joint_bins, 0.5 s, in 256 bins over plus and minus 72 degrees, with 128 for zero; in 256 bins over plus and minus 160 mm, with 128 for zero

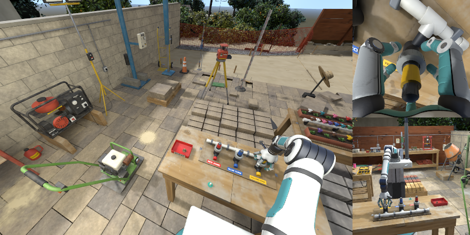R joints 16 69 66 0 45 95, 694 -185 80, 0 0 -100, -37 -93 0, 72, tips 0 -44 146, 42 -14 146, 26 36 146, -26 35 147, -42 -14 147. Torso joints 893. Base. Camera 20 218 982, 67 28 -69, 39 -92 0

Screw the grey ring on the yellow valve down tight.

128 128 128 127 128 27 116 128 128 128 128 128 128 128 128 128 128 128 128 128 128 128 128 128 128 128
